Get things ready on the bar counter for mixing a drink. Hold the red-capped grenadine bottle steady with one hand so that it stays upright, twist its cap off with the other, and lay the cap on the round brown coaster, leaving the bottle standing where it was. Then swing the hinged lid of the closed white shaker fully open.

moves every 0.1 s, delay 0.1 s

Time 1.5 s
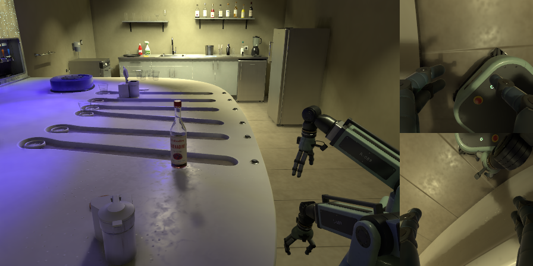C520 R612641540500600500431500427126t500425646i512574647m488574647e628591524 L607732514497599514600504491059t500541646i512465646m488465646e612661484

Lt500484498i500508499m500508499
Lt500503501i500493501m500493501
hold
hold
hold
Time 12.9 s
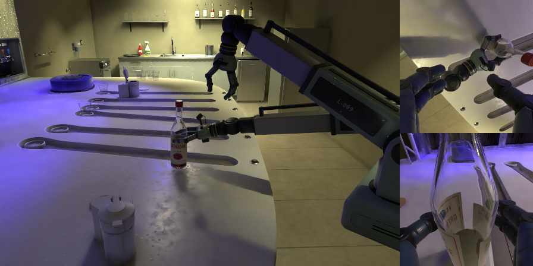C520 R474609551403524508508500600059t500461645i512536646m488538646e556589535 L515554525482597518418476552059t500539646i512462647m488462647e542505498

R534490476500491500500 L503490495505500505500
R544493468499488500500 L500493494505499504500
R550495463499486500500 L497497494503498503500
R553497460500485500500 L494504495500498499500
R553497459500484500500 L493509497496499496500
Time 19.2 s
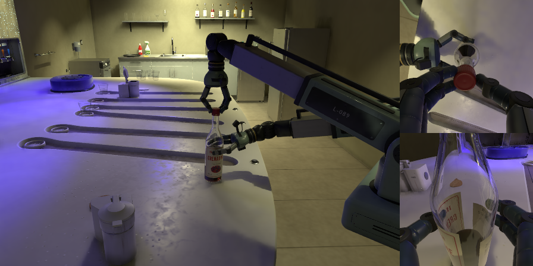C520 R511611521406524476475500597059t500461645i512536646m488538646e589590524 L512571522500600500406500465022t500520644i512480646m488481645e529517505

L500497499500441501500
L500497498500434500500
L500497498500430500500
L500496498500429500500
L501496498500429500500
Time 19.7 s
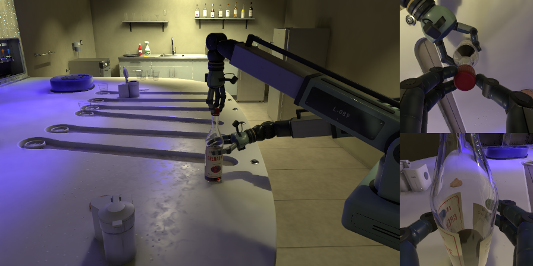C520 R510611521406524476475500597059t500461645i512536646m488538646e589590524 L512571521500600500483500402022t500520644i512480646m488481645e529517504

L501496498500428500500
L502496498499428500500
L502496498499428500500
L503496498499429500500
L503496499500429501500
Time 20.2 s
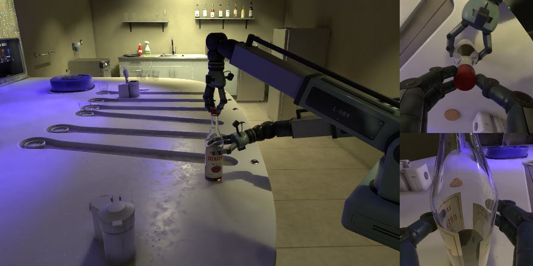C520 R511611521406524476475500597059t500461645i512536646m488538646e589590524 L512570520500600500571500430022t500520644i512480646m488481645e530517504

L503497499500429501500
L503497500500428500500
L502496500500428500500
L502496500500428500500
L502497501500429500500
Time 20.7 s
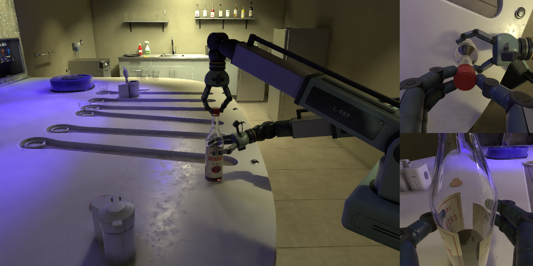C520 R511611521406524476475499597059t500460645i512536646m488537646e589590524 L513570520500600500596501529022t500520644i512480646m488481645e530517504

L502497501500430500500
L502497501500433500500
L502497501500438500500
L502497501500447500500
L501498501500456500500
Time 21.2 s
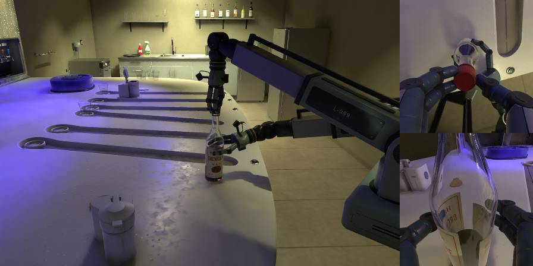C520 R511611521406524476475499597059t500460645i512535646m488537646e590590524 L513570521500600499527501596022t500520644i512480645m488481645e531516505

L500499501500467500500
L500499501500476500500
L501500500500486500500
hold
hold
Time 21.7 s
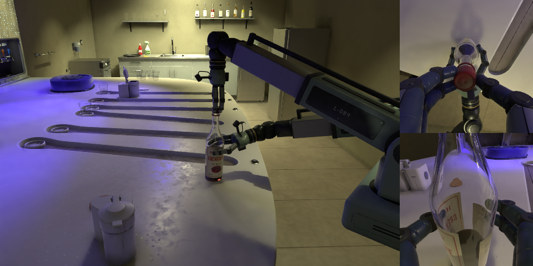C520 R511611521406524476475500597059t500460645i512535646m488537646e590590524 L513569521500600500485500599022t500520644i512480645m488481645e530516505

hold
hold
Lt500484494i500512496m500512496
Lt500501500i500501500m500501500
Lt500502500i500498500m500498500
Lt500503500i500496500m500496500
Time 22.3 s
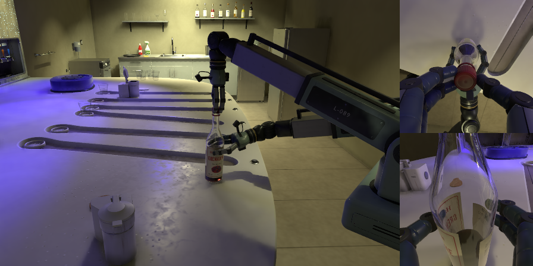C520 R511611521406524476475500597059t500460645i512536646m488537646e590590524 L513570521500600499485500599027t500523645i512479646m488480646e530516505

L500499500t500506500i500492500m500491500
Lt500508500i500491500
Li500494501m500494501
Lm500497501
L501499500499501504500t500501501m500498501
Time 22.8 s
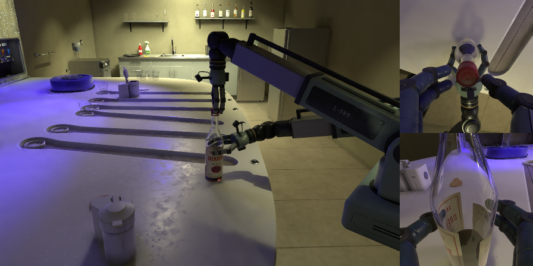C520 R511611521406524476475500597059t500460645i512536646m488537646e589590524 L513570521500600499485501599043t500531645i512470646m488471646e530516505

L502499500498502511500
L503500501496504520500
L504500501493506530500
L504500502491507534500t500497500i500502500m500502500
L504500501491506531500t500493498i500506499m500506499
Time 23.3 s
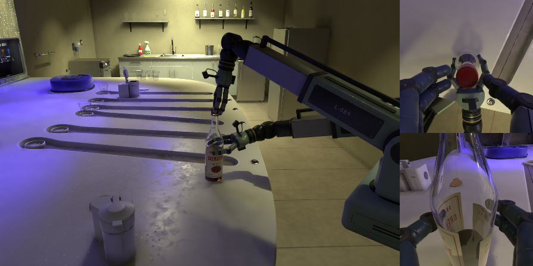C520 R511611521406524476475500597059t500460645i512536646m488537646e589590524 L513570521469595494491504599043t500531646i512470647m488471647e547520507

L502500501494505522500t500494500i500505500m500505500
Lt500495500i500505500m500505500
L500499500499501505500t500496500i500504500m500504500
Lt500495500i500505500m500505500
L501499500t500500501i500505500m500505500
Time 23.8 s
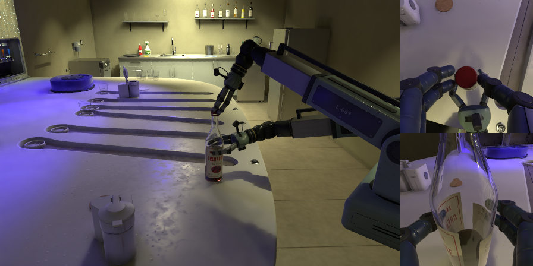C520 R511611521406524476475500597059t500460645i512536646m488537646e589590524 L513570521451586491494507600029t500523645i512477646m488478646e557524508

Lt500501500i500501500m500505500
Li500499500m500505500
Lm500505500
Lt500490497i500507498m500505498
Lt500479492i500515495m500512495
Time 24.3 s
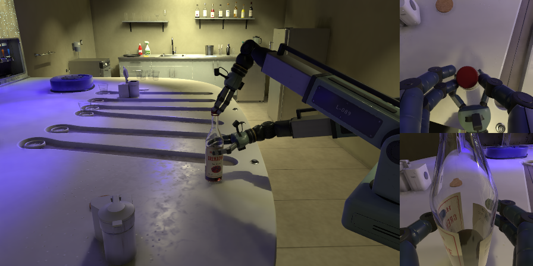C520 R511611521406524476475500597059t500460645i512536646m488537646e589590524 L514570521451586491493507600027t500524645i512478646m488482647e558524508

Lt500473489i500520493m500517492
Lt500476490i500518494
Lm500518493
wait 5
L500500500
hold
hold
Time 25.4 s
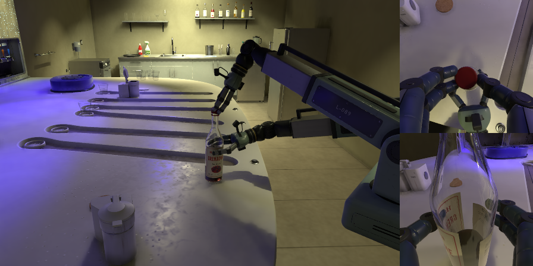C520 R511611521406524476475500597059t500460645i512536646m488537646e589590524 L513570522451586491493507600023t500521645i512480646m488482646e557524508

hold
L500497500
L500493500
L500490500
L500488500
L500488500
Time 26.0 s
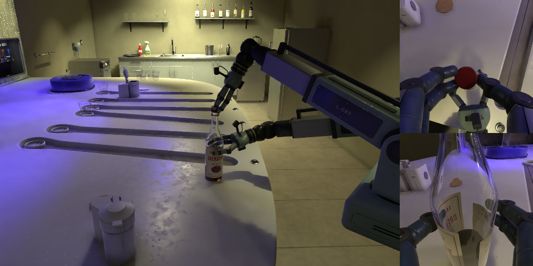C520 R511611521406524476475500597059t500460645i512536646m488537646e589590524 L513568522451586491494507600023t500521645i512480646m488482646e557522508

L500489499
L501489499
R501500500 L498488498
R501497500 L486484492499502501500
R501494501 L470480483499504502500
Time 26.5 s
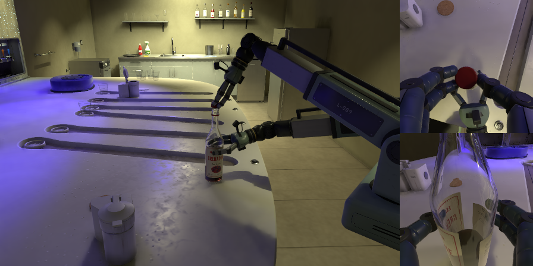C520 R511611521406524476475500597059t500460645i512536646m488537646e589590524 L512562521450586491494507600023t500521645i512480646m488482646e556518507

R497490503500501499500 L453483473499506504500
R490486508500502500500 L443490466500509505500
R479487515500504500500 L439508464501511506500t500478491
R469492524500507500500 L440526466502512506500t500476490i500519493m500519492
R459495532500510500500 L445542469503512506500t500473488i500521491m500522490
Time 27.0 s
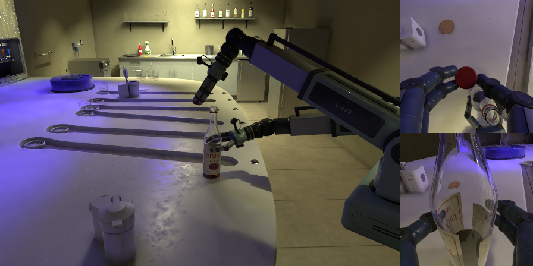C520 R506608525405525479478500598059t500460645i512536646m488537647e584587527 L491560509445583497505507600023t500522645i512480646m488482646e539519493

R453497538500512500500 L449551470504511506500t500470486i500524490m500524489
R450497540501514500500 L452555470504510505500t500469484i500525489m500525488
R450497540501515500500 L453556470503509505500t500469485
R453497537501514500500 L452556470502508505500
R459497533500513501500 L451555471501507505500
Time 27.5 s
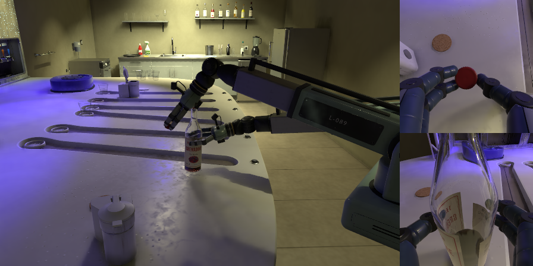C520 R485609542403525497497500600059t500460645i512536646m488537647e564588533 L468583497440579509520504598023t500521645i512480646m488483646e524541476

R468499526500511501500 L449552471499506504500
R478503518500508500500 L447550472498506504500
R489505510500505500500 L445548473498506504500
R497506504 L444548474498507505500
R501504501 L445550475499507506500
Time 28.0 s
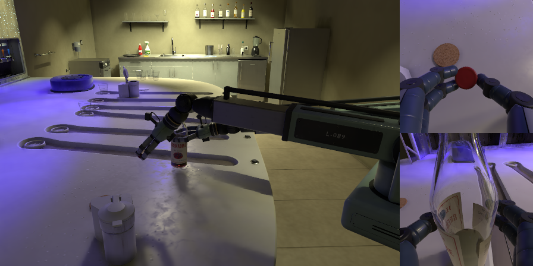C520 R473611552404525509510500600059t500460645i512536646m488537647e555591535 L444605485436576514529507595023t500521645i512480646m488483646e504561465

R502502500 L448550475500507507500
L456546477500506508500
L465539480501505507500
L476529484501503506500
L484519489501502504500
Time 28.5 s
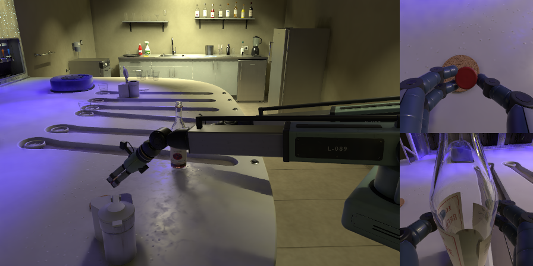C520 R473611552403524510510500599059t500460645i512536646m488537647e554591535 L422626475430569521537510592023t500521645i512480646m488483646e489580455

L492510493t500475489i500521492m500521491
Lt500479492i500518494m500518493
hold
hold
hold
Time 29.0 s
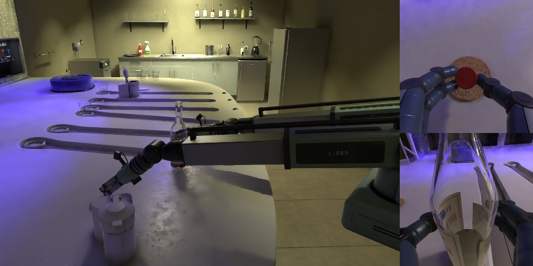C520 R473611552403524510510500599059t500460645i512536646m488537647e554591535 L420629473429567521538510592023t500522645i512480646m488483646e487584453

hold
L501498501
hold
hold
R501497500500500500500
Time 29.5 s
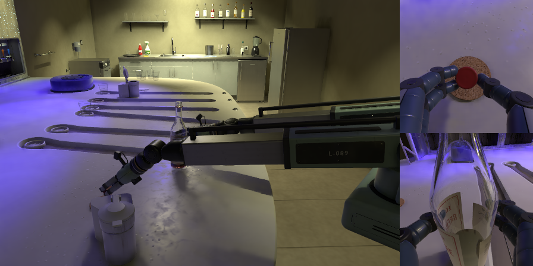C520 R473611552403524510510500599059t500460645i512536646m488537647e554591535 L420629473429567521538510592023t500522645i512480646m488483646e487584453

L501499501
hold
hold
L501498500
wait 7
Rt500528494i500476495m500475494 L500503501500500502500
R501498500t500511499i500490499m500490499 L499508502500500503500
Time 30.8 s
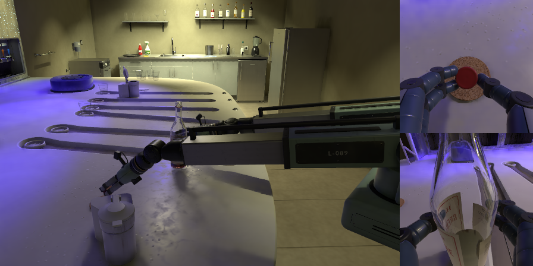C520 R473611552403524510510500599059t500460645i512536646m488537647e554591535 L420629474429567521538511592023t500522645i512480646m488483646e487584454

Rt500499500i500501500m500501500 L497514503501500504500
Rt500499500 L496517503501501505500
Rt500498500i500503500m500503500 L497518502
Ri500501500m500501500 L499516501501500502500
Rt500493500i500509500m500507500 L500511501
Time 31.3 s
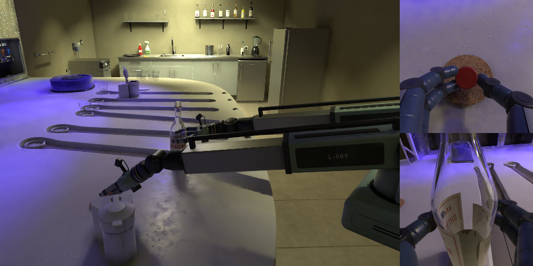C520 R473611552403524510510500599066t500457645i512539647m488541647e554591535 L418637475426563523538512592023t500522645i512480646m488483646e487592454

Rt500493500i500509500m500507500 L500508500t500483494i500513495m500513495
Rt500491500i500512500m500511500 Lt500494499i500505499m500505499
Rt500495500i500507500m500507500 Lt500501500i500499500m500499500
L501499500t500503500i500497500m500497500
Li500497500m500497500
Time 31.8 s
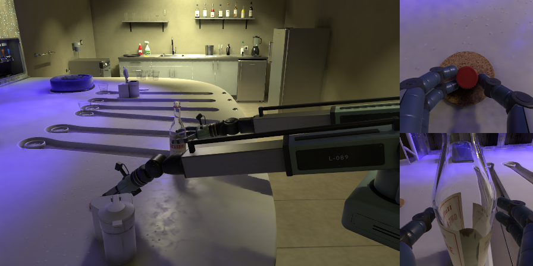C520 R473611552403524510510500599086t500448645i512551647m488551647e554591535 L418639475425563523537511592027t500524646i512479646m488481646e487595454

hold
R501499500t500497500i500503500m500503500 Lt500504500i500495500m500492500
L501497500t500503500m500491500
Lt500503500m500492500
L501496500m500497500
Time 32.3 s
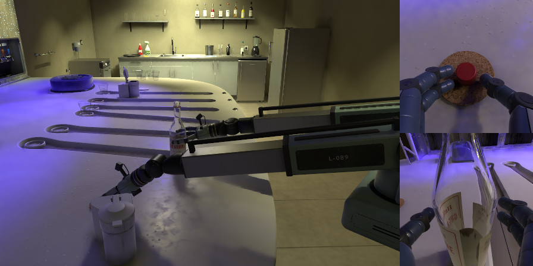C520 R473611552403524510510500599091t500445645i512553647m488554647e554591535 L418639475425563523537511592038t500528646i512473646m488473646e487594454

Li500499500
hold
hold
R510498499t500495500i500505500m500505500 L500493501t500505500i500495500m500495500
R521497498t500494500i500506500m500506500 L501487500t500506500i500494500m500494500
R534494497 L504477500t500507500i500492500m500493500
